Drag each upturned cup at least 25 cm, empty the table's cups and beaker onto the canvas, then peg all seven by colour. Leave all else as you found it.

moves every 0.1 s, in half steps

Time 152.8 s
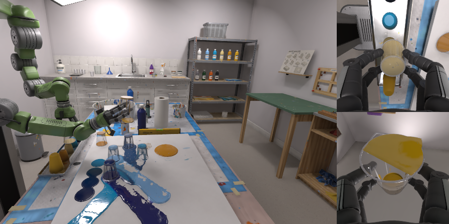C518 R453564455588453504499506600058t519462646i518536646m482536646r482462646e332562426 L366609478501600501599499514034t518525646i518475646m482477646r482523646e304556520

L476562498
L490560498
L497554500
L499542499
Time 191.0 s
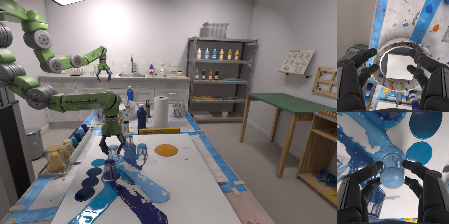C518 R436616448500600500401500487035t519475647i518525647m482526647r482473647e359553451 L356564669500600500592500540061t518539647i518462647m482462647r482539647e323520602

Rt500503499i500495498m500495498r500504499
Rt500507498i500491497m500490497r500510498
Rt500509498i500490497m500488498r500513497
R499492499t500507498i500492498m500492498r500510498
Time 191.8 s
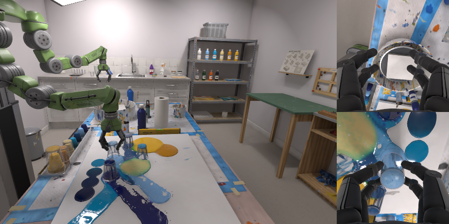C518 R435609450500600500401500487032t519476646i518524646m482524646r482474646e358552451 L356564669500600500592500540061t518539647i518462647m482462647r482539647e323520602

R468472556t500506498i500490497m500490497r500510497
R456486581t500507498m500489497r500511497
R450494598t500508498i500489497m500488497r500512497
R445498605i500488496m500488496r500513496
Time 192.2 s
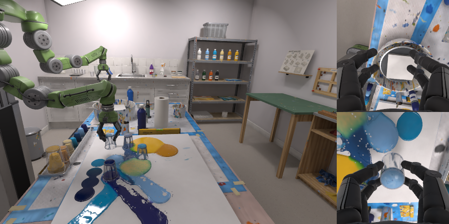C518 R426607467501600499401501487032t519476646i518524646m482524646r482475646e351554456 L356564669500600500592500540061t518539647i518462647m482462647r482539647e323520602

R445498605
R445498605
R445496605
R444496606
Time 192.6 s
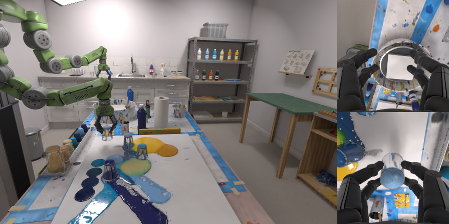C518 R415606490501600499401501487031t519476646i518523646m482524646r482475646e344556463 L356564669500600500592500540061t518539647i518462647m482462647r482539647e324520602

R444498606
R444498606
R445498605
R445496605
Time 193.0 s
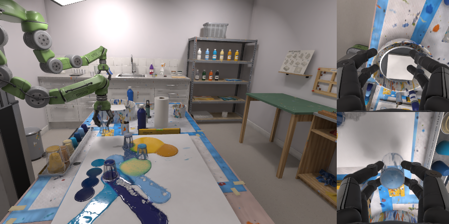C518 R404606512501600499401500487031t519476646i518523646m482524646r482475646e341557469 L356564669500600500592500540061t518539647i518462647m482462647r482539647e324520602

R445496605
R447496601
R453496592
R462498570
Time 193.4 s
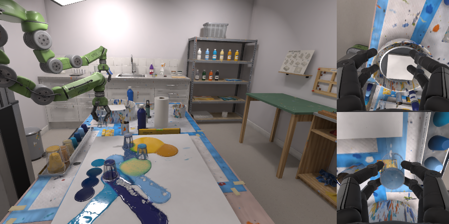C518 R394605532500600499401500487031t519476646i518523646m482524646r482475646e340556477 L356564670500600500592500540061t518539647i518462647m482462647r482539647e324520602

R475498543
R487498518
hold
hold
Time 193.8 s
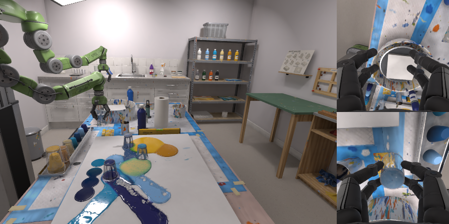C518 R391605536500600499401500487031t519476646i518523646m482524646r482475646e340555480 L356564669500600500592500540061t518539647i518462647m482462647r482539647e324520602

L497498497
R497500497
R486500497
R470500495
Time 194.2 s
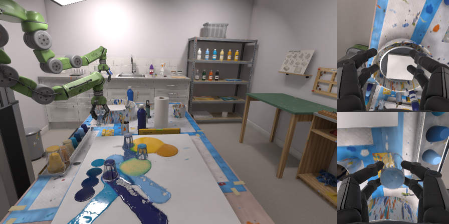C518 R390606536500600500401500487031t519476646i518523646m482524646r482475646e339556480 L356565670500600500592500540061t518539647i518462647m482462647r482539647e323520602

R446502493
R422504488
R404506486
R400506488501500501500
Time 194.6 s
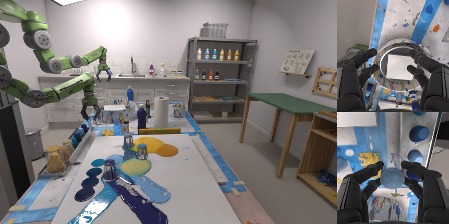C518 R374607534501600500401501487031t519476646i518523646m482524646r482475646e330559474 L356564669500600500592500540061t518539647i518462647m482462647r482539647e323520602

R403510488501500501500
R413516489
R435528493
R461540493
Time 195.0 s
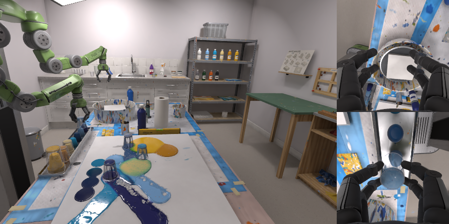C518 R358611533501600500401501487031t519476646i518523646m482524646r482475646e322563466 L356564669500600500592500540061t518539647i518462647m482462647r482539647e324520602

R482550495
R494554497
R499548499
R497538497
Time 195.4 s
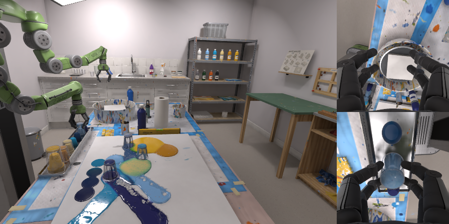C518 R357622533500600500401500487031t519476646i518523646m482524646r482475646e321565465 L356564670500600500592500540061t518539647i518462647m482462647r482539647e324520602

R499524499
R499514499
hold
hold
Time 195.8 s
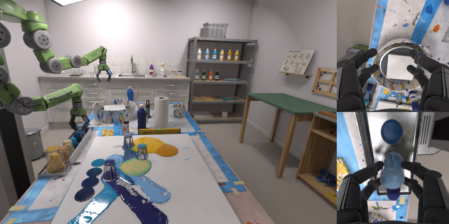C518 R357624533500600500401500487031t519476646i518523646m482524646r482475646e320566464 L356564669500600500592500540061t518539647i518462647m482462647r482539647e324520602

Rt500509497i500489497m500489497
hold
Rt500506498i500492498m500492498r500510497
Rt500502499i500497499m500497499r500503499
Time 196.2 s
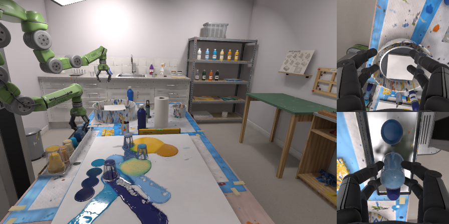C518 R357624533500600500401500487031t519476646i518524646m482524646r482475646e320566464 L356564669500600500592500540061t518539647i518462647m482462647r482539647e324520602

Rt500499500i500501500m500501500r500499500
Rt500498500r500499500
Rt500498500i500501500m500501500r500498500
R499484499t500498500i500502500m500502500r500498500
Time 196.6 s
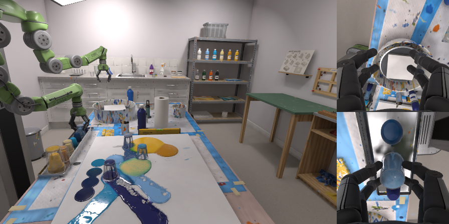C518 R357624533500600500401500487036t519473646i518525646m482526646r482472646e320566464 L356564669500600500592500540061t518539647i518462647m482462647r482539647e324520602

R502466496t500494500i500507500m500506500r500494500
R513448490t500489500i500512500m500512500r500489500
R527442482t500489500i500511500m500511500
R557452467i500508500
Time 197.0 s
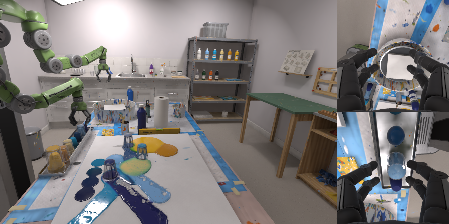C518 R361614530500600501401500487058t519462646i518536646m482536646r482463646e321564464 L356564669500600500592500540061t518539647i518462647m482462647r482539647e324520602

R585470452
R599482444
R603484443
R605484442
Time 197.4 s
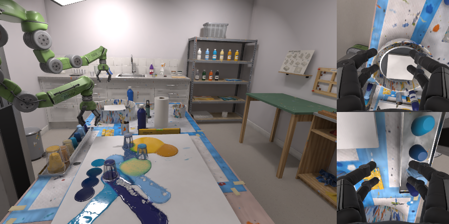C518 R382610520499600501401499487062t519461646i518539646m482538646r482461646e327562465 L356564669500600500592500540061t518539647i518462647m482462647r482539647e324520602

R605484442
R603484443
R605484442
R605484442
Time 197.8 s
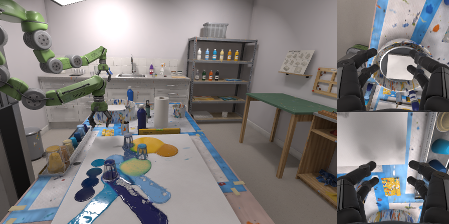C518 R403607508499600501401499487062t519461646i518539646m482538646r482461646e337559467 L356564670500600500592500540061t518539647i518462647m482462647r482539647e323520602

R603484443
R603484443
R602484442
R603482440
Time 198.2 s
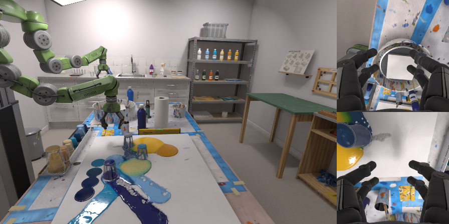C518 R425604496499600501401499487062t519461646i518539646m482538646r482461646e352553468 L356564669500600500592500540061t518539647i518462647m482462647r482539647e323520602

R602482442
R599484444
R590486450
R569488462
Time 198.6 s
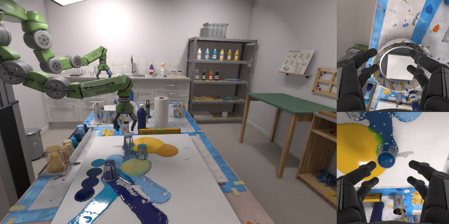C518 R445601485499600500401499487062t519461646i518539646m482538646r482461646e369544466 L356564669500600500592500540061t518539647i518462647m482462647r482539647e323520602

R543490476
R517494489
hold
R499500499
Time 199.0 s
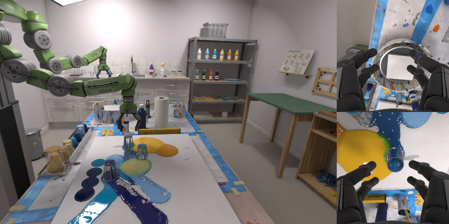C518 R449600484500600500401500487062t519461646i518539646m482538646r482461646e373540466 L356564669500600500592500540061t518539647i518462647m482462647r482539647e323520602

R499500499
hold
hold
hold
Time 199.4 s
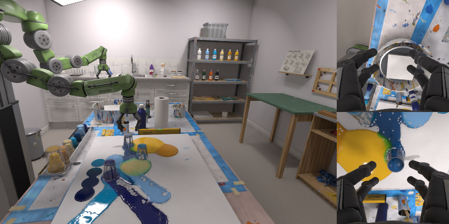C518 R449601484500600500401500487062t519461646i518539646m482538646r482461646e373540466 L356564669500600500592500540061t518539647i518462647m482462647r482539647e323520602

R496506498t500505500i500495500m500495500r500505500
R494516497
R493532498
R494544497t500503500i500495500m500495500r500505500
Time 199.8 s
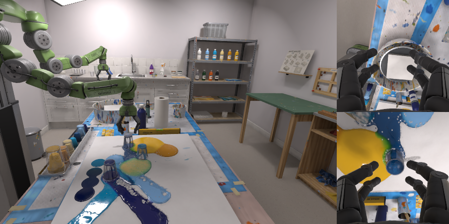C518 R448605484500600500401500487053t519465646i518534646m482534646r482466646e373542466 L356564669500600500592500540061t518539647i518462647m482462647r482539647e323520602

R492552497t500501500i500499500m500499500r500501500
R492552497t500503500i500495500m500495500r500504500
R494540497499500499500t500500501i500501500m500501500r500499500
R494524497
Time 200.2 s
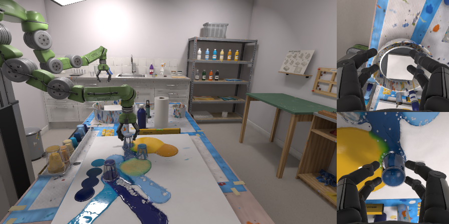C518 R448615483500600500401500487049t519467647i518532647m482531646r482468646e372544466 L356564669500600500592500540061t518539647i518462647m482462647r482539647e323520602

R496510498
hold
hold
hold
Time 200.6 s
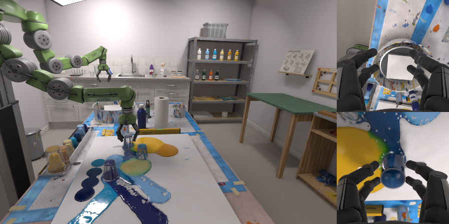C518 R447616484500600500401500487051t519466647i518533647m482533646r482467646e372544466 L356564669500600500592500540061t518539647i518462647m482462647r482539647e323520602

Rt500506499i500495500m500495500r500504500
hold
Rt500506500i500495500r500504500
Rt500504500i500495500m500495500r500504500
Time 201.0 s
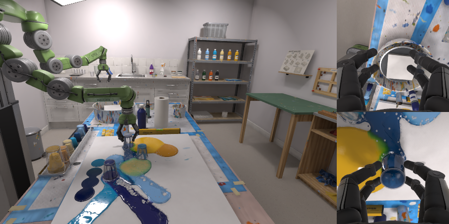C518 R447616483500600500401500487040t519473647i518529647m482528646r482470646e372544466 L356564669500600500592500540061t518539647i518462647m482462647r482539647e323520602

Rt500504500i500495500m500495500r500504500
Rt500505500i500495500m500495500r500504500
Rt499500500i500499500m500501500r500504500
Rt500501500i500499500m500499500r500500501
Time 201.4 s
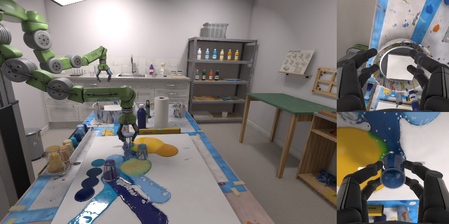C518 R447616483500600500401500487036t518474647i518526647m482527647r482474647e372544466 L356564669500600500592500540061t518539647i518462647m482462647r482539647e323520602

Rt500504498i500493498m500493498r500505499
Rt500509498i500488497m500487497r500509498
Rt500511497i500485496m500485496r500513496
Rm500487496r500513496
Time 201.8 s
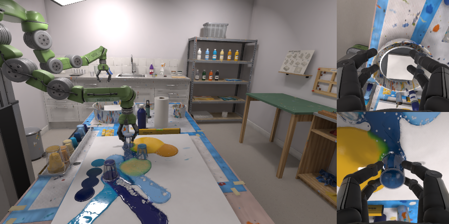C518 R447616483500600500401500487032t519476646i518524646m482524646r482475646e372544466 L356564669500600500592500540061t518539647i518462647m482462647r482539647e323520602

R497494497t500506498i500491498m500492498r500508498
R499486499
R497474500
R493462501
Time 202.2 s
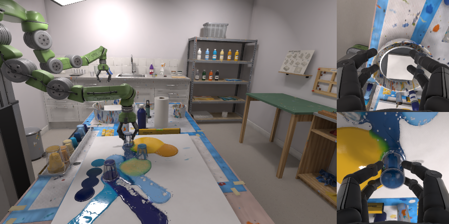C518 R447612484500600500401500487033t519476646i518524647m482524646r482475646e372544466 L356564669500600500592500540061t518539647i518462647m482462647r482539647e323520602

R477460511
R454466527501500501500
R428480544t500508498i500489497m500490497r500510497
R408488557t500509498i500488497m500489497r500512497
